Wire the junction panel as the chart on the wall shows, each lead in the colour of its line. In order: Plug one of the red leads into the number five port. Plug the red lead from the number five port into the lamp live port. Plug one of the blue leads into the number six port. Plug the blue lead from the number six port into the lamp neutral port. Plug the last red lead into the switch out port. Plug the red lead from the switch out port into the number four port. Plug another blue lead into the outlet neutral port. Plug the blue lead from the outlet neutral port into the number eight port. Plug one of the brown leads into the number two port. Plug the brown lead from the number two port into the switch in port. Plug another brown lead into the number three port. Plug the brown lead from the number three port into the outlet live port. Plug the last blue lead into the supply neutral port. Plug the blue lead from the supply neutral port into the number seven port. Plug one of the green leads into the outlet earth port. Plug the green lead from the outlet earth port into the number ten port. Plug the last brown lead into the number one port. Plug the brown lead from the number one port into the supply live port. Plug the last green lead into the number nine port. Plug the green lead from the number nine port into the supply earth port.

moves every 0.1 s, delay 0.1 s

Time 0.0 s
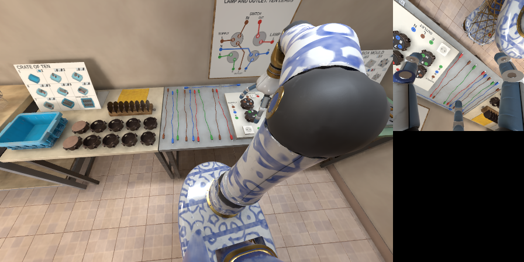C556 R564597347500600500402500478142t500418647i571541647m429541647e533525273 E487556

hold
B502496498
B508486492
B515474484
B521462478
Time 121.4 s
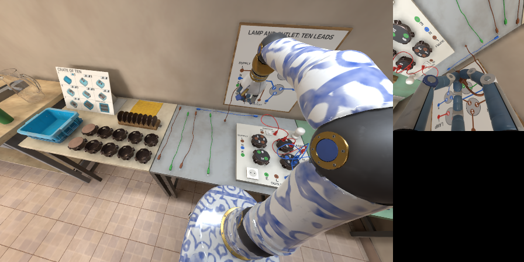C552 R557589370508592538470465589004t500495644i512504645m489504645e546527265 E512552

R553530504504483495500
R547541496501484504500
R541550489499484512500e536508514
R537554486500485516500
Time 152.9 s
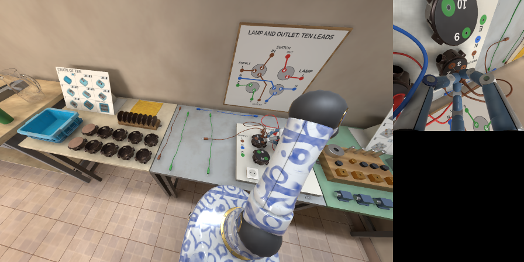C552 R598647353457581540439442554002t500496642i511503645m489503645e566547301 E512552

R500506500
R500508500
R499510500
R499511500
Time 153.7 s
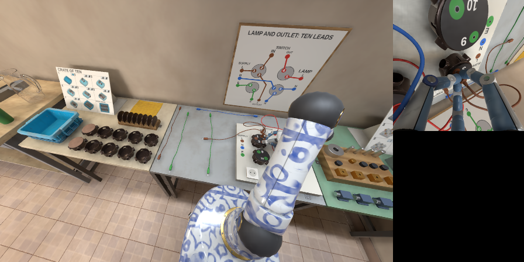C551 R598653354457581541439441553001t500498640i511504645m489504645e568550304 E512552

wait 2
R498504501t500512492m530485477
R498503501t500506496i477489484m523490484
R498502501t500493503i493498496m508499496
R498501501t500484506i505505501m496506501
R498501501t500483506i506507502m494507502
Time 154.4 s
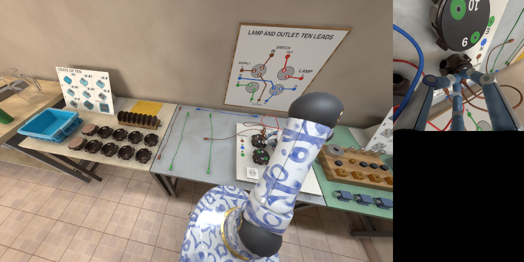C551 R598653354457581540439441553003t500496641i511503645m488503645e568550303 E512552

R499500500t500485505i507508502m494508502
R501497499t500492502i504505501
R503495497t500493502i501501500m499501500
R508488493t500494502
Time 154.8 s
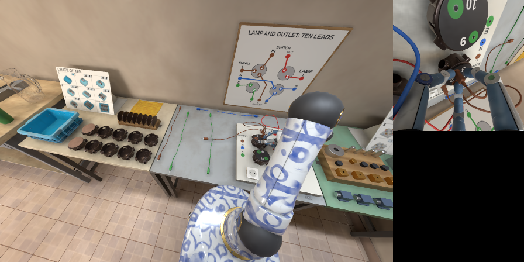C552 R598652354457581540439442554023t500483646i518511647m482511647e568549303 E512552

R511478490t500500501
R510466490t500502500
R506459492499502501500t500503499e491485484
R490461497493510507500e484486487
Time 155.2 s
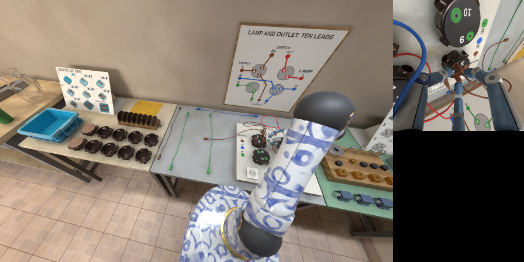C552 R602643350458581540439442554026t500479648i517510647m482511647e567545298 E512552

R474470504486519513500e479488491
R463484510480525516500
R459498513477528518500
R458507514476530518500
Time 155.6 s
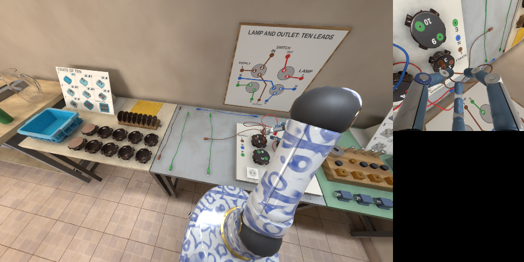C551 R593631351455582536464447577024t500481647i517510647m482510647e558540294 E512552

R458511514475531517500
R459513514474531516500
R460515514474530515500e481510517
R461517513473530514500e480512519
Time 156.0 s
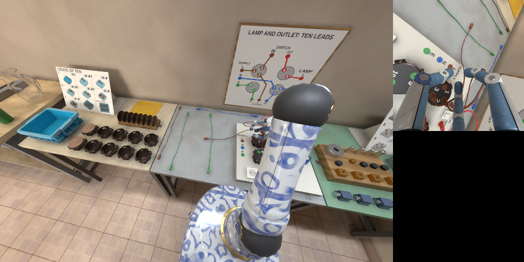C551 R575635357448581527515477596024t500481647i517510647m482510647e551541298 E512552

R461518513472531513500e481513518
R461519513472531512500e482514518
R462519513473530511500e482515517
R462519513472529511500e482517517
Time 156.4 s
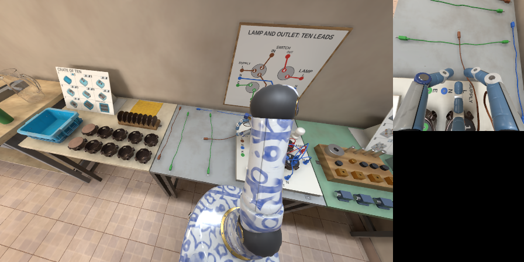C551 R557643362443580517556523579024t500481647i517510647m482510647e542547306 E512552

R462519513471529510500
R461520513470530509500
R463520513472528507500
R466522511477523506500
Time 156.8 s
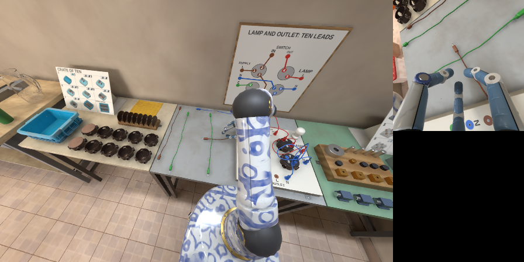C552 R540651368437577509575558531024t500481647i517510647m482510647e535555314 E512552

R471523509483517504500
R482521506491509502500
R490517503e493513508
R497511501e496508505
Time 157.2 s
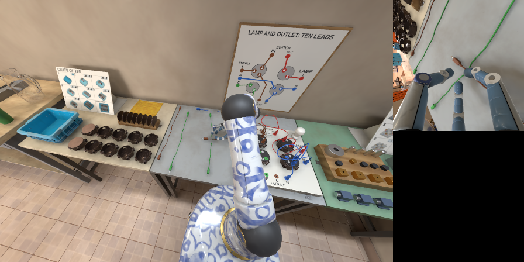C552 R528661371434575504574567495024t500481647i517510647m482510647e530563319 E512552

hold
R501501500
hold
hold
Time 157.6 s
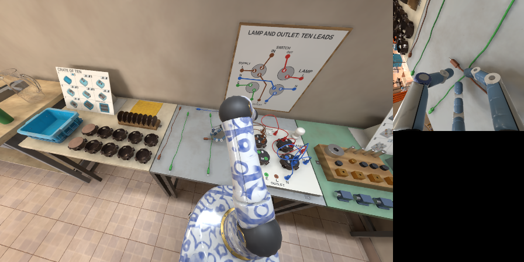C551 R527664372433574504574567495024t500481647i517510647m482510647e529565320 E512552

hold
R484504500
R470509500500500499500
R471513500
R483514501
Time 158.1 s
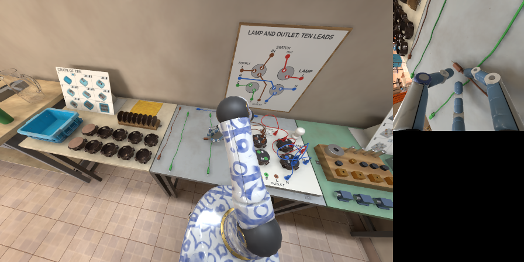C552 R521666372434575504575566495024t500481647i517510647m482510647e526565320 E512552

R492512501
R496508500
hold
R500502500
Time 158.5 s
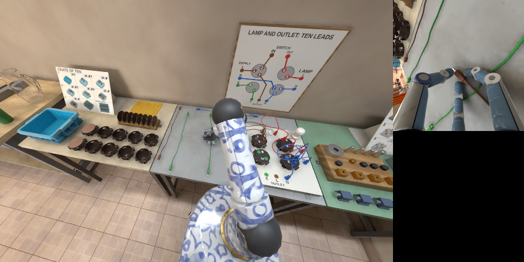C552 R516671372434575504575566495023t500481647i517510646m483510646e524567321 E512552

R500501500
hold
Rt500503500i498500501m502500501
R500501500t500505500i496499500m507497500
R500502500t500505500m504499500
Rt500505500i496498500m505498500
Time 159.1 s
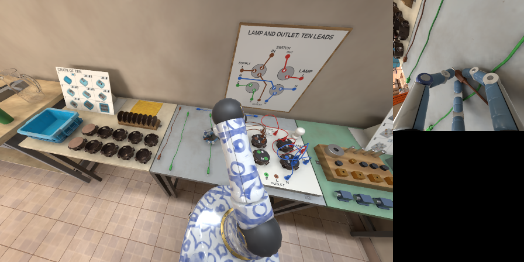C551 R516671372434575505575566495016t500484647i515507646m486507646e524567321 E512552

Rt500505500i500501500m500501500
Rt500505498i493497497m508497497
Rt500512492i482492489m518491488
R500499500t500520486i472486479m528485478
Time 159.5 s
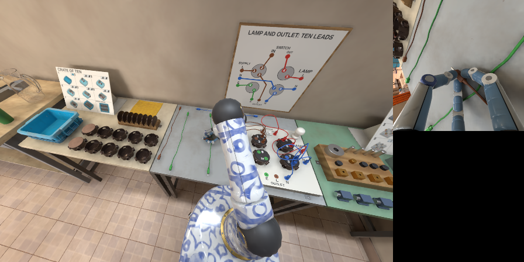C551 R516671372434575505575566495010t500489646i513506646m488505646e524567321 E512552

R500498500t500519487i470485477m530485476
R501497500t500516490i471487478
R501495500t500514492m530487477
R500492500t500513492i471488478
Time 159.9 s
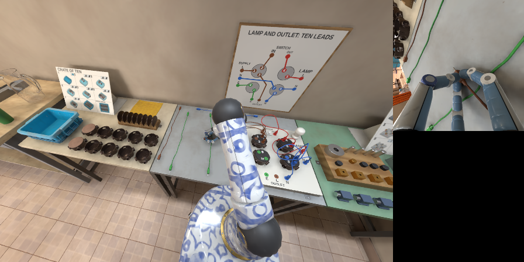C552 R516670372434575505575566495003t500495642i512503644m489503645e524567320 E512552

R500487500t500512492e496494495
R501477499499500498500i470488477m530488476
R503468497497501495500
R517468487495502489500
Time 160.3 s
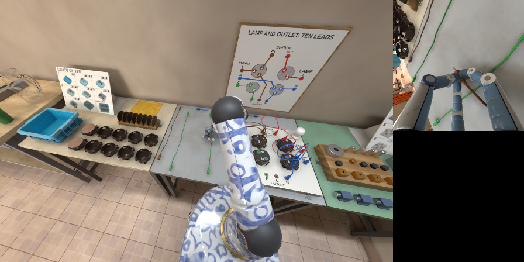C552 R516663372436577504576564494003t500495642i512504644m489503645e522563318 E512552

R531474476492503483500
R541479469491504480500t500511493m531488476e488479475
R546483465491504478500e486483476
R547485464491504477500i469489477m532489476
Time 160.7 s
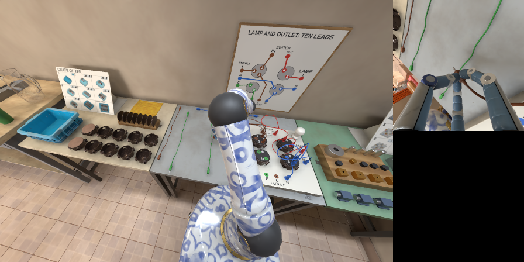C552 R531653361457590498589542484003t500495642i512504644m489503645e519553307 E512552

R548486464490505476500
R548486464491505476500
R548487464492504475500e479498485
R548487464492504475500t500510494i468489475m532489474e476503488
